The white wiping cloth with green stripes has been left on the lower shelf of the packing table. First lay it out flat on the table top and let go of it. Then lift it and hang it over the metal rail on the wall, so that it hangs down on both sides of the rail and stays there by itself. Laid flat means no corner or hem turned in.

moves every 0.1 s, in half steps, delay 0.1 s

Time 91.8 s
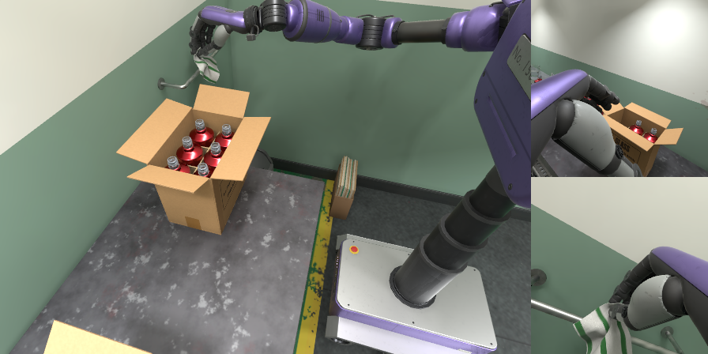C548 R435627541444583510425445537000t527578716i537600719m507594718r478593713l452596691e614615566 L514595237431556546569532565168t526519716i537318718m507317719r478316713l451319680e635678236

R483494506
R490494506
R495494501501500503500
hold
hold
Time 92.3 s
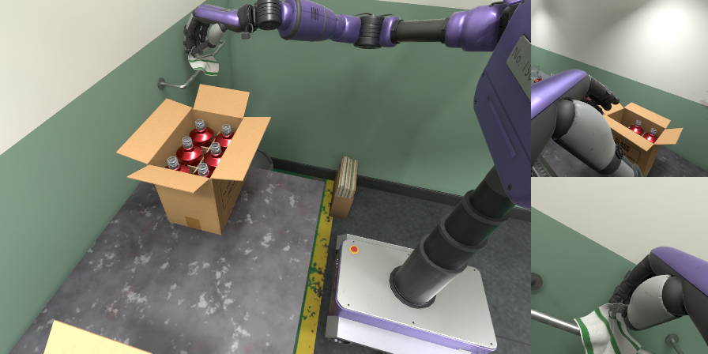C548 R429627543444582509425445535000t527578716i537600719m507594718r478593713l452596691e611614565 L514595237431556547569532565168t526519716i537318718m507317719r478316713l451319680e635678236

R503496499501500503500
hold
hold
hold
hold
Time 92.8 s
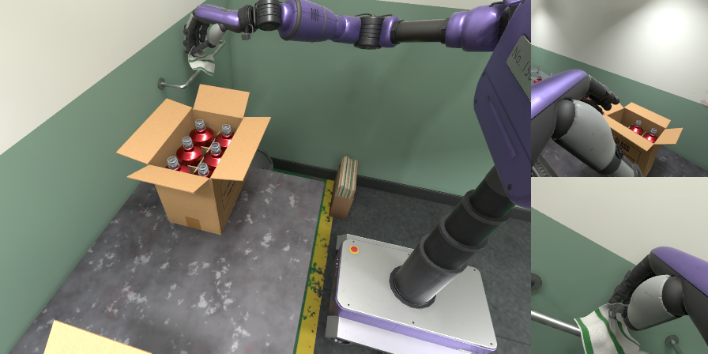C548 R429627543443581509425443535000t527578716i537600719m507594718r478593713l452596691e612614565 L514595237431556547569532565168t526519716i537318718m507317719r478316713l451319680e635678236

hold
hold
hold
hold
R508494498
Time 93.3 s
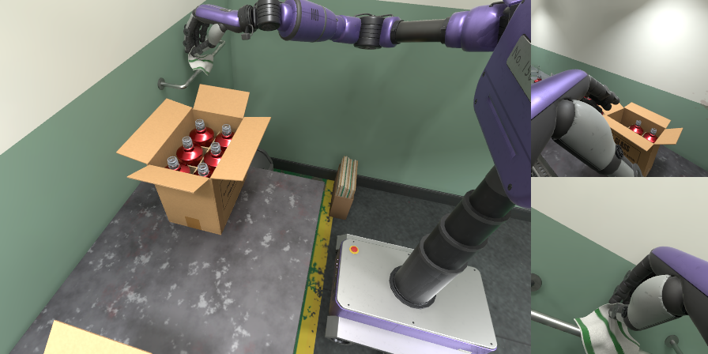C548 R429627543443581509425443535000t527578716i537600719m507594718r478593713l452596691e612614565 L514595237431556547569532565168t526519716i537318718m507317719r478316713l451319680e635678236

R516488496
R527480493
R539478488
R545484486499502497500
R546496487499504497500e503506499
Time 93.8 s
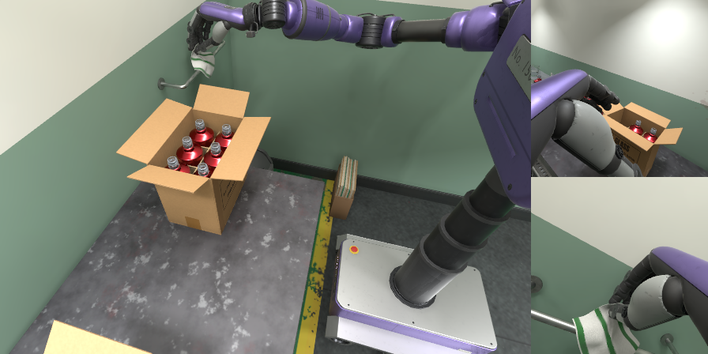C548 R434623542442581509426443535000t527578716i537600719m507594718r478593713l452596691e615615568 L514595237431556547569532565168t526519716i537318718m507317719r478316713l451319680e635678236

R540510486499504497500e502510497
R532520488499504497500e498512492
R517526494500504496500
R500526500
R481518505499498497500
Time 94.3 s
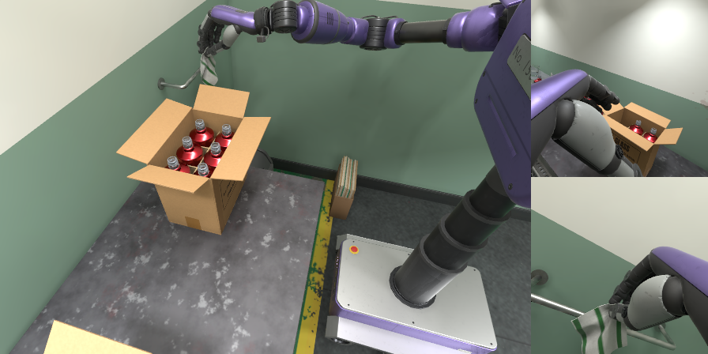C548 R443626539442581512428443538000t527578716i537600719m507594718r478593713l452596691e619618570 L514595237431556547569532565168t526519716i537318718m507317719r478316713l451319680e635678236

R469508510
R469500510500496500500
R470496508500496500500
R473496507499496502500
R477496508501498503500
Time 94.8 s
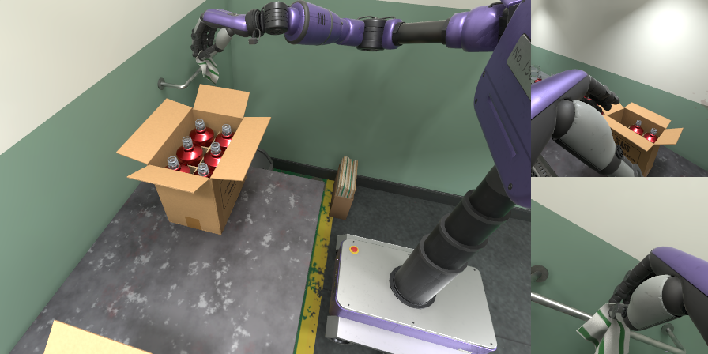C548 R435630541444582510425445537000t527578716i537600719m507594718r478593713l452596691e615617567 L514595237431556546569532565168t526519716i537318718m507317719r478316713l451319680e635678236

R484498507501498503500e478496483
R489496503
hold
hold
R504496498501500503500
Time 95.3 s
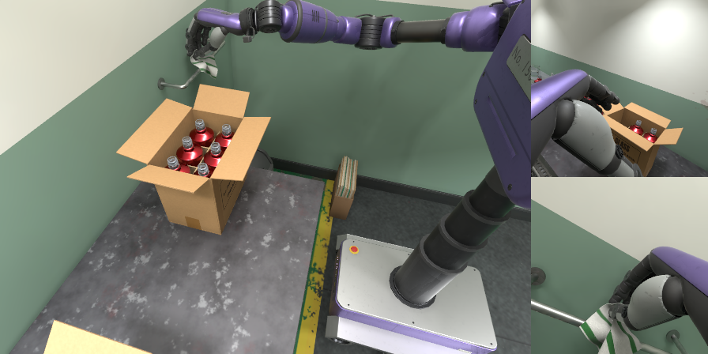C548 R430630543444582509424445535000t527578716i537600719m507594718r478593713l452596691e613615566 L514595237431556547569532565168t526519716i537318718m507317719r478316713l451319680e635679236

R503496499501500503500
R503498499
hold
hold
hold
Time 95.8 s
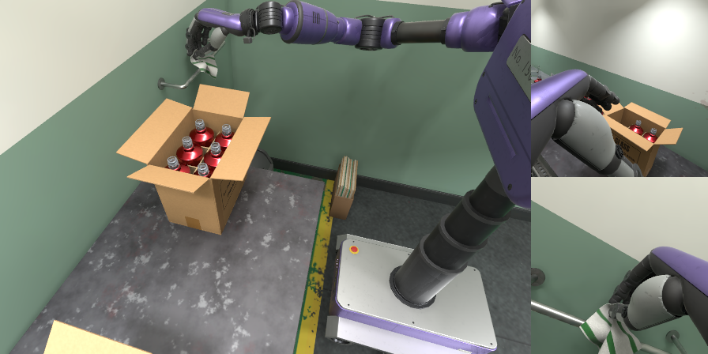C548 R430630543443581509425444535000t527578716i537600719m507594718r478593713l452596691e613616566 L514595237431556547569532565168t526519716i537318718m507317719r478316713l451319680e635678236

hold
hold
R500496500
hold
R497494501
R497492501
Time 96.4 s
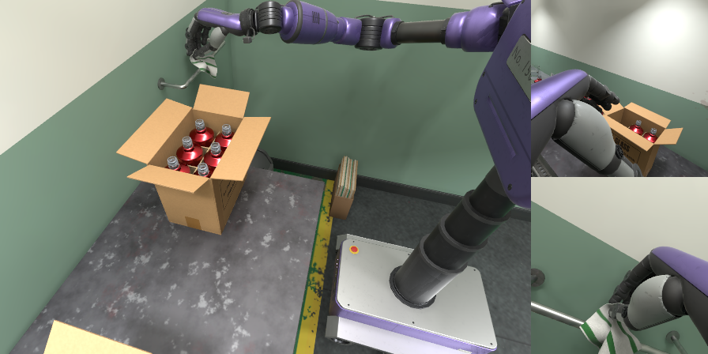C548 R430629543443581509425444535000t527578716i537600719m507594718r478593713l452596691e613616566 L514595237431556547569532565168t526519716i537318718m507317719r478316713l451319680e635678236

R497492501
R499494502
hold
hold
hold
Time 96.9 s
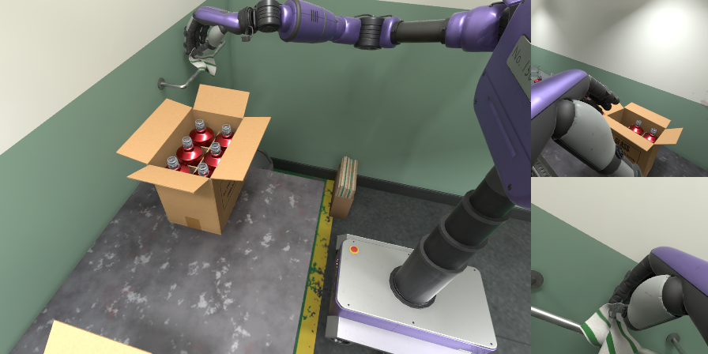C548 R429628543443582509425444535000t527578716i537600719m507594718r478593713l452596691e612615565 L514595237431556547569532565168t526519716i537318718m507317719r478316713l451319680e635678236

hold
hold
R503496499
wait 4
R500498500
R497496501
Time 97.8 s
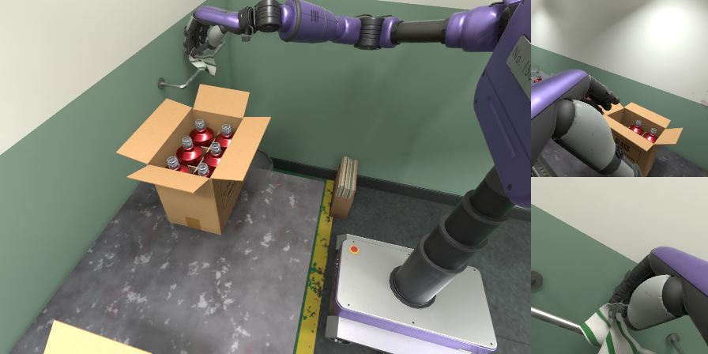C548 R429628543443581509425444535000t527578716i537600719m507594718r478593713l452596691e612615565 L514595237431556547569532565168t526519716i537318718m507317719r478316713l451319680e635678236

R497496501
R497496501
hold
hold
R504496500
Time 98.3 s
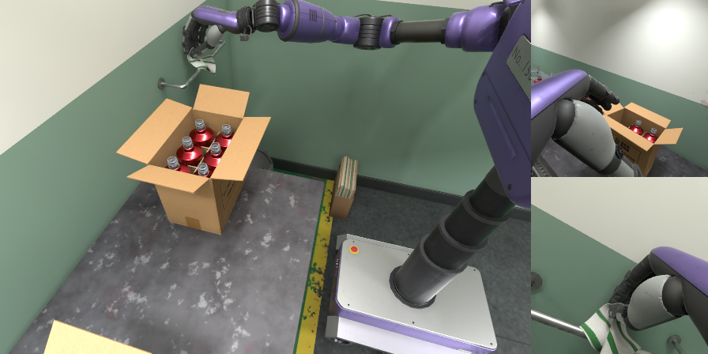C548 R427628543443582509425444535000t527578716i537600719m507594718r478593713l452596691e611614564 L514595237431556547569532565168t526519716i537318718m507317719r478316713l451319680e635678236

hold
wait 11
R503500499
R503502499
R503506499499500497500
R501510498
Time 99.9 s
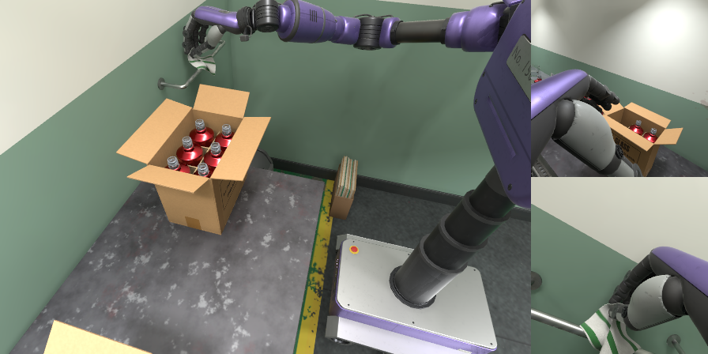C548 R428628543443581509425444535000t527578716i537600719m507594718r478593713l452596691e611615564 L514595237431556547569532565168t526519716i537318718m507317719r478316713l451319680e635678236

R501510498499500497500
R503512499500500496500
R502506501
R503502499
hold
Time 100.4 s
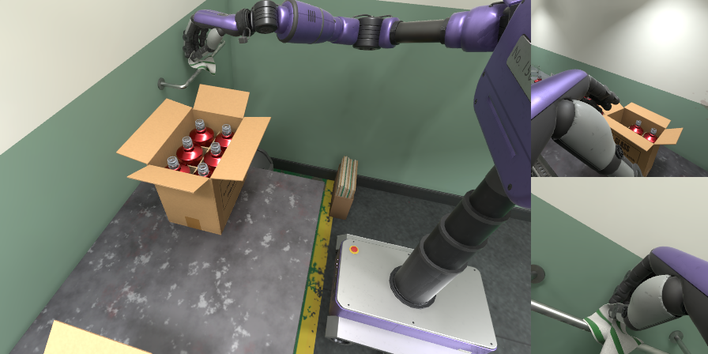C548 R427632544446583509423446535000t527578716i537600719m507594718r478593713l452596691e610615564 L514595237431556547569532565168t526519716i537318718m507317719r478316713l451319680e635678236

hold
hold
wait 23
R500494500t502520492i499487496m500495498r500501500l500501500
R498488499t501508496i500493497m500500499r500504500l500504500
R498486499t500491500i500500499m500507500r500509500l500509500
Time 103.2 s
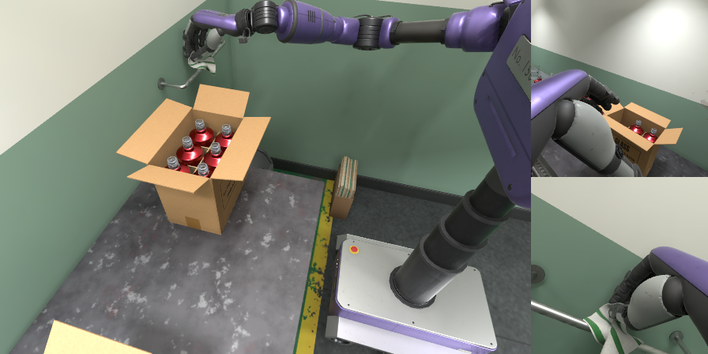C548 R427632544445583509423446535000t527578716i537600719m507594718r478593713l452597691e610615564 L514595237431556547569532565168t526519716i537318718m507317719r478316713l451319680e635678236

R501488498t499483501i500504500m500510501r500511500l500511500
R503490499t499482502i500505501m500509501
R502492501
R502490501t500497500m500506502
R503486499m499507503
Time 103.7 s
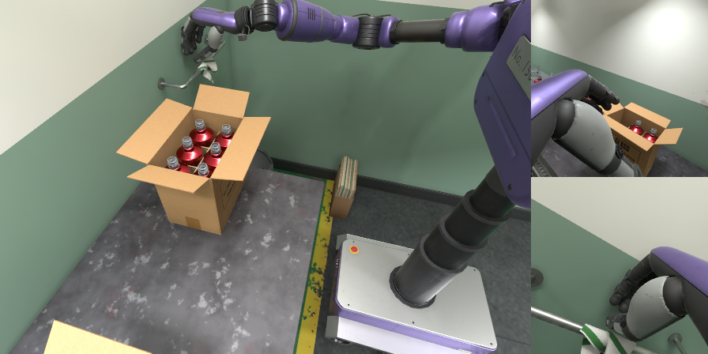C548 R427630544445583509423446535017t526559718i537604719m507600717r478605713l452609691e610614563 L514595237431556547569532565168t526519716i537318718m507317719r478316713l451319680e635679236

R503478499t500501500m499508503e482486487
R504470500499500502500e481482489
R507460500501500503500m500508502
R510454499501498503500m500507502
R519450499501498503500m500505502
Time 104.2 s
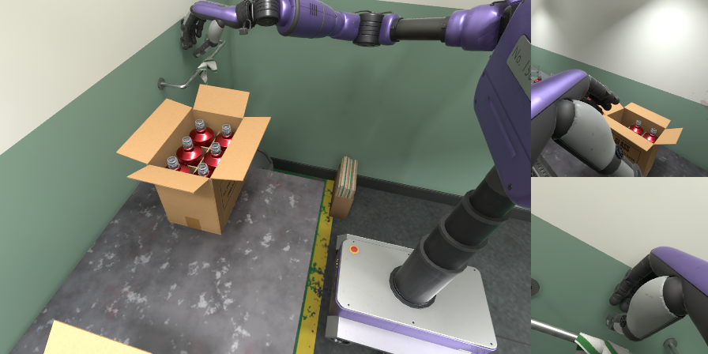C548 R428623543444582509425445535019t526560717i537604719m507606719r478605713l452609691e610611565 L514595237431556547569532565168t526519716i537318718m507317719r478316713l451319680e635678236

R528450500501498505500
R546458501501498505500m500497499
R560472504501496505500m500495498
R574484508503496506500e546506536
R585496509504494505500e558510540
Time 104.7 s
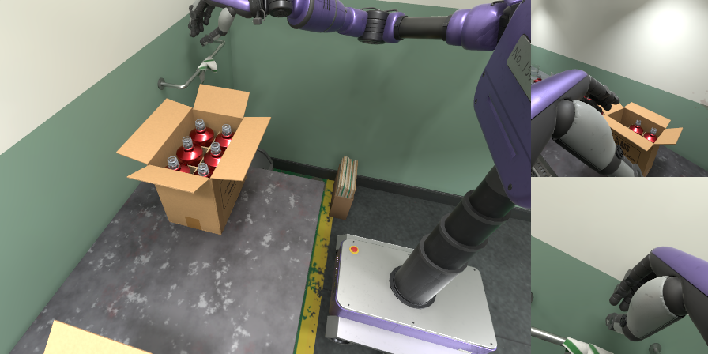C548 R439612544438578510428439533019t526560717i537604719m507605719r478605713l452609691e617611571 L514595237431556547569531565168t526519716i537318718m507317719r478316713l451319680e635678236

R593500511502494504500e567514540
R595502511502494504500e569510540
R595502511503494502500
R591502510503494499500
R582502510503494499500
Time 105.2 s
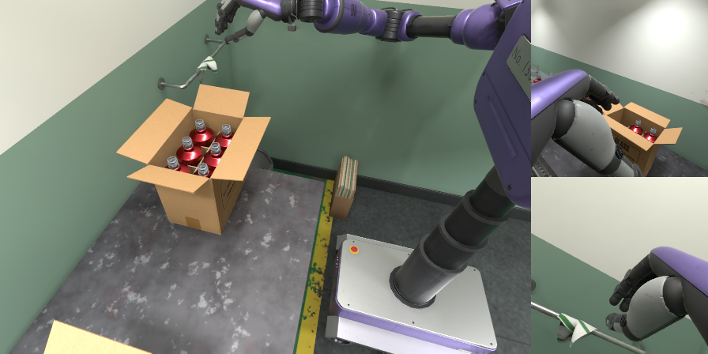C548 R461611546432573511432432528018t526560717i537604719m507605719r478605713l452609691e640614585 L514595237431556547570531565168t526519716i537318718m507317719r478316713l451319680e635678235

R568502509503494499500
R549502507501496498500
R530502503499498497500
hold
R504500500
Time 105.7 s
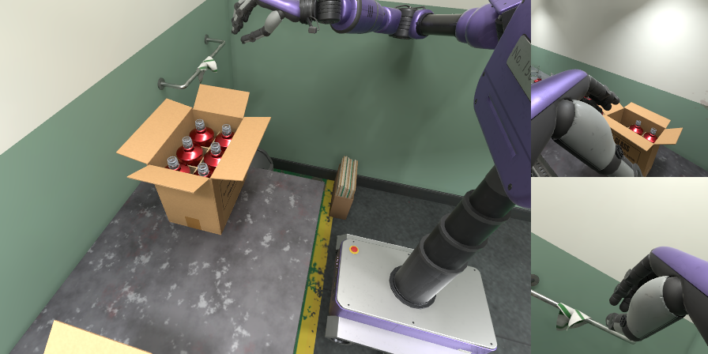C548 R477611548430571509433430524018t526560717i537604719m507605719r478605713l452609691e657614591 L514595237431556547569532565168t526519716i537318718m507317719r478316713l451319680e635678235

hold
hold
hold
hold
hold
R499504497503502502500t500491500i500509500m500508500r500509500l500509500
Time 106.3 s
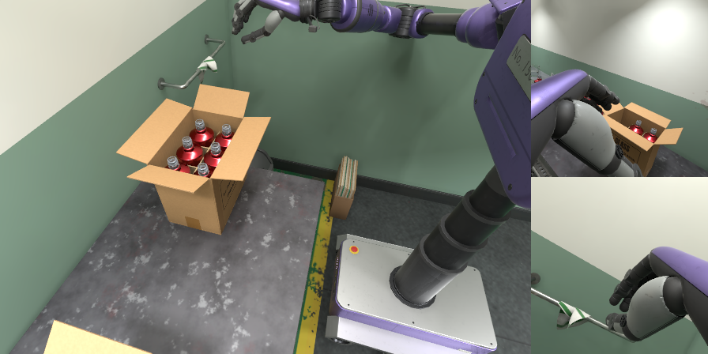C548 R477611548431572509432431524018t526560717i537604719m507605719r478605713l452609691e657613592 L514595237431556547569532565168t526519716i537318718m507317719r478316713l451319680e635678236

R496514495504504505500t500483500i500517500m500517500r500514499l501515500e475522483
R487532490508506507500t500477500i500522500m500518500r500523500l499523500
R477546487513508510500t500475500i500525500m500520500l501521500
R471560481516512512500t500474500i500525500m500521500r500519501l500525500
R468564479518514513500t500479500i500520500m500523500r500520500l500520500e446580441
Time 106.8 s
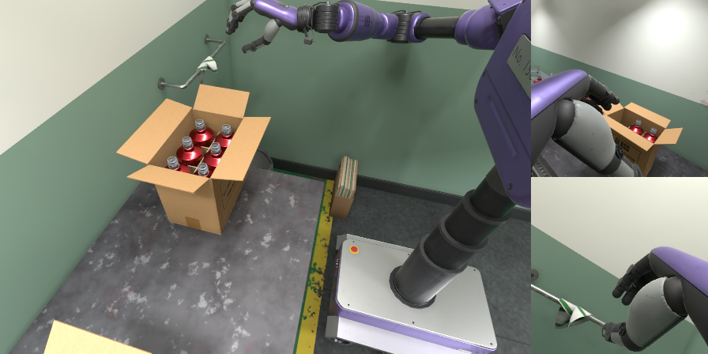C548 R473617547428568516436426522067t526534718i537630720m507626719r478629713l452634691e654620588 L514595237431556547569532565168t526519716i537318718m507317719r478316713l451319680e635678236

R466564478521514512500m500516500r500518500e443576438
R467562481520514509500e443570435
R468558484517512507500e445558439
R465550489513510505500e450544446
R463538500508506502500
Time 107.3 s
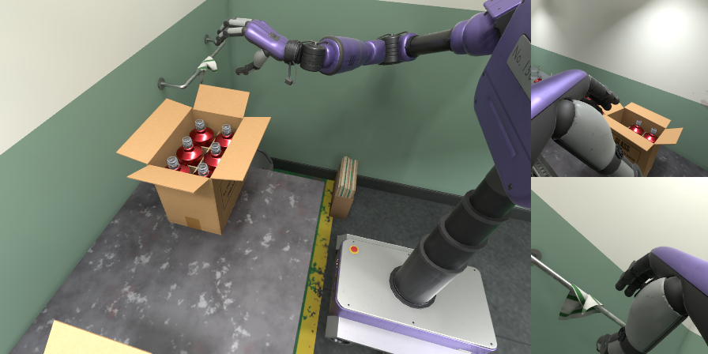C548 R464633544425556536446417516110t526513718i537650720m507650719r478651713l451654691e644638575 L514595237431556546569532565168t526519716i537318718m507317719r478316713l451319680e635678236

R465532505
R468526507
R475522507
R484518504
R492516502
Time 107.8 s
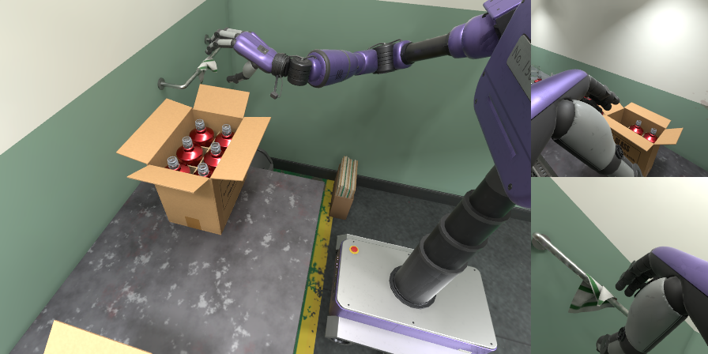C548 R454642545426554541447416515110t526513718i537650720m507650719r478651713l451654691e637643568 L514595237431556546569532565168t526519716i537318718m507317719r478316713l451319680e635678236

R498516503
R500512500
R501506498e484502488
R501502498
hold
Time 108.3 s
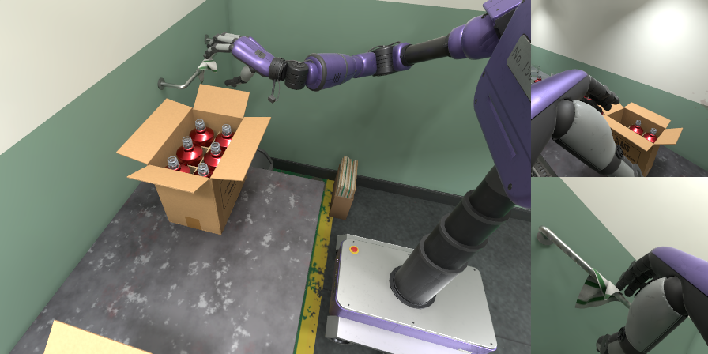C548 R452646546426553540448416515110t526513718i537650720m507650719r478651713l451654691e637644566 L514595237431556547569532565168t526519716i537318718m507317719r478316713l451319680e635678236

hold
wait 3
Ri499499500
hold
R503500499
R504500500
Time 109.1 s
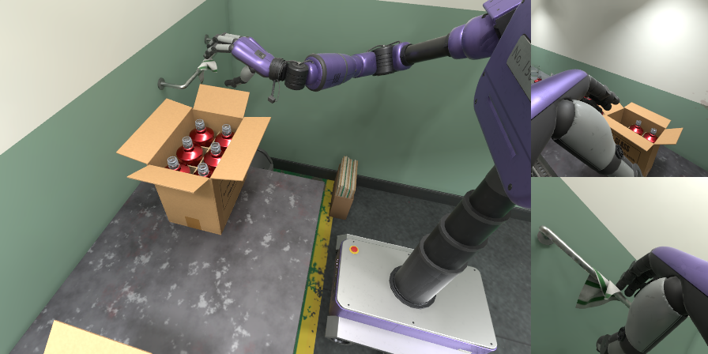C548 R452646546426553540448416515111t526513718i536650719m507650719r478651713l451654691e636644567 L514595237431556547569532565168t526519716i537318718m507317719r478316713l451319680e635678236

R507502500
R510502499
R511502497i501497500
R508504498
R508506498
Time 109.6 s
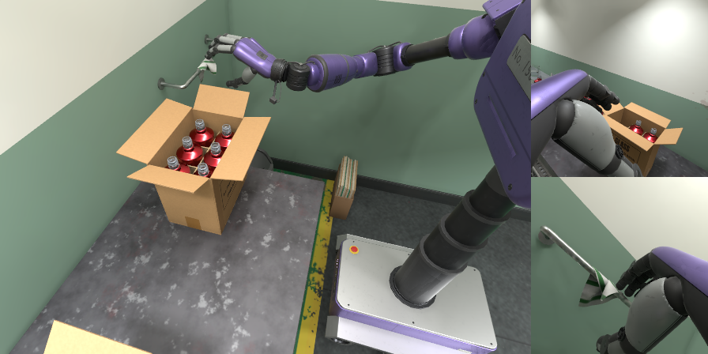C548 R454647545425553540448416515111t526513718i537652719m507650719r478651713l451654691e638645567 L514595237431556547569532565168t526519716i537318718m507317719r478316713l451319680e635678236

R508508498i500496500
R508508498
R507510500i500495500
hold
R502508501i500495500
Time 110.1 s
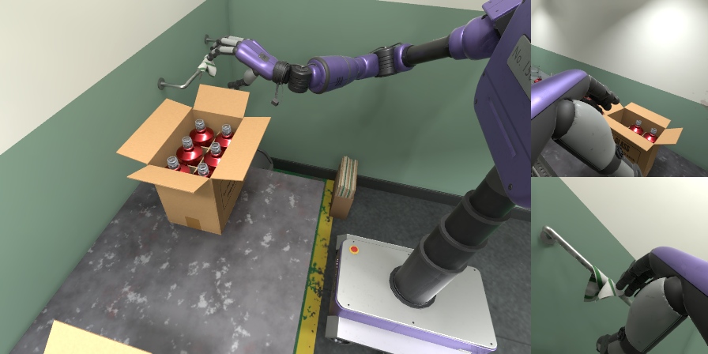C548 R455648545425553540449415514111t526513718i537651719m507650719r478651713l451654691e639646567 L514595237431556547569532565168t526519716i537318718m507317719r478316713l451319680e635678236

hold
hold
Ri501495500
hold
hold
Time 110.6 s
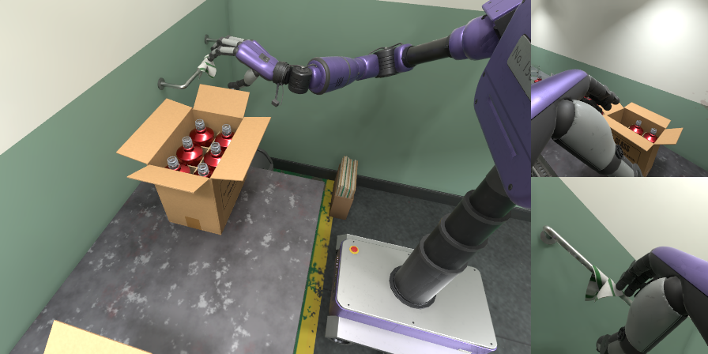C548 R456649545425552540449415514110t526513718i537650719m507650719r478651713l451654691e640646567 L514595237431556547569532565168t526519716i537318718m507317719r478316713l451319680e635678236

Ri500495501
hold
hold
hold
R502502501
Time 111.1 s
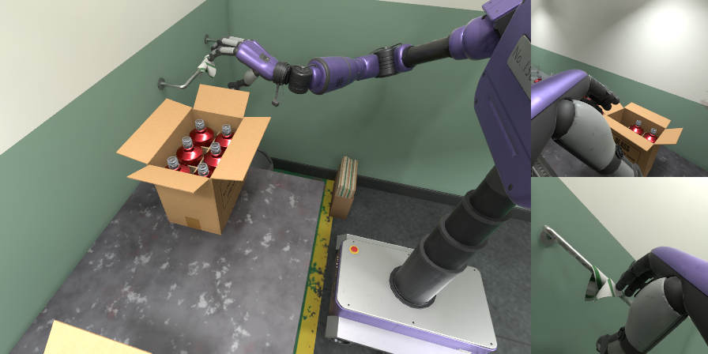C548 R456648545425552540449415514110t526513718i537650720m507650719r478651713l451654691e640646567 L514595237431556547569532565168t526519716i537318718m507317719r478316713l451319680e635678236

R503496502
R504494500
R507492500i500497500
R510492499i500499500
R511490497i500501500
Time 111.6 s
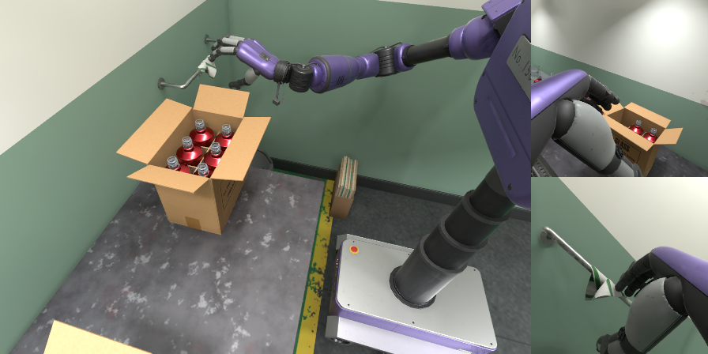C548 R457648545426553540448416515108t526513718i537646720m507650719r478651713l451654691e640646567 L514595237431556547569532565168t526519716i537318718m507317719r478316713l451319680e635678236

R516486496i500503500e489494499
R523482492i500504500e495492501
R535476488e501496503
R546472485e506496506
R557466482e512494511
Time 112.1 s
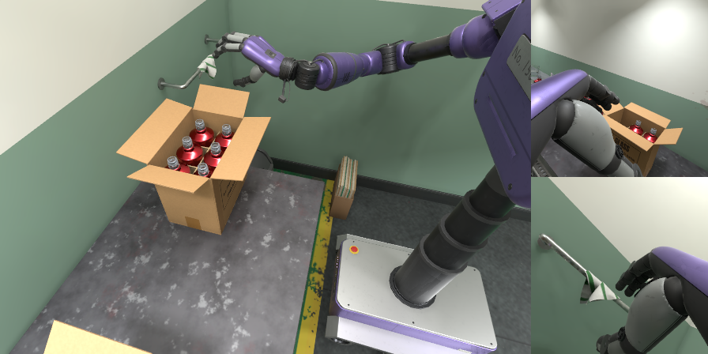C548 R463644542426553540448416515110t526513718i537650720m507650719r478651713l451654691e643644570 L514595237431556547569532565168t526519716i537318718m507317719r478316713l451319680e635678236

R561458477e512494511
R567458476e513494510
R565458475e511492509
R559462478e507492508
R550470480e501496505
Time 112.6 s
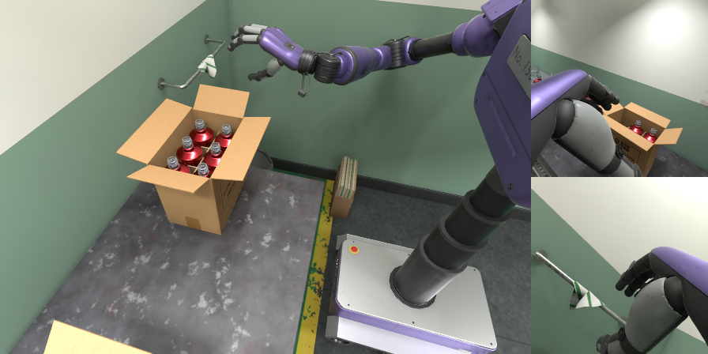C548 R480633536425553540448416515110t526513718i537650720m507650719r478651713l451654691e651641576 L514595237431556547569532565168t526519716i537318718m507317719r478316713l451319680e635678236

R536480486e496498500
R521484491
hold
hold
R503498499
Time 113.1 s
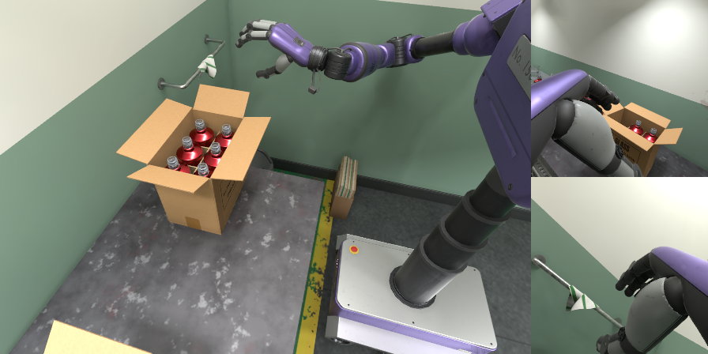C548 R486629534426553540448416515110t526513718i537650720m507650719r478651713l451654691e653640578 L514595237431556547569532565168t526519716i537318718m507317719r478316713l451319680e635678236

hold
hold
hold
hold
hold
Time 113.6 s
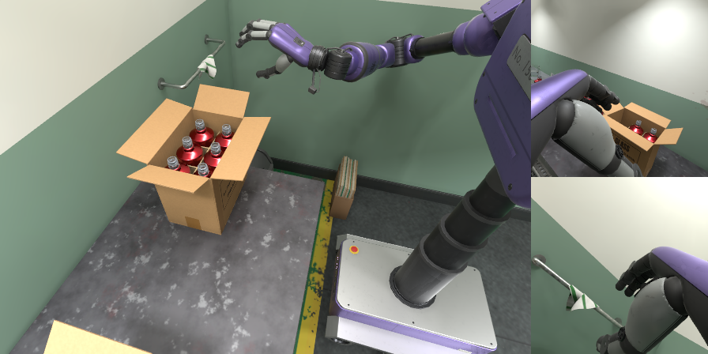C548 R487629534426554540447416515110t526513718i537650720m507650719r478651713l451654691e653640578 L514595237431556547569532565168t526519716i537318718m507317719r478316713l451319680e635678236

hold
hold
hold
hold
hold
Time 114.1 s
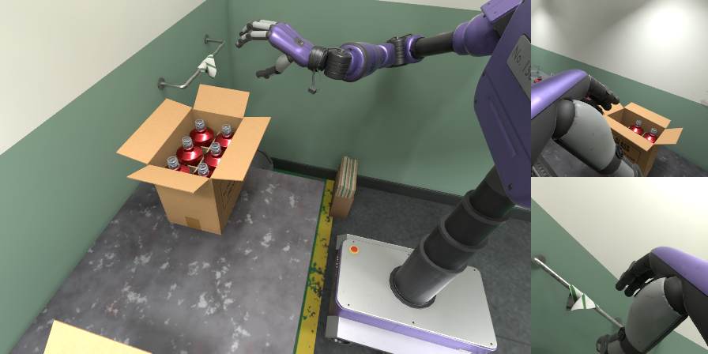C548 R487629534426554540447416515110t526513718i537650720m507650719r478651713l451654691e653640578 L514595237431556547569532565168t526519716i537318718m507317719r478316713l451319680e635678236

done
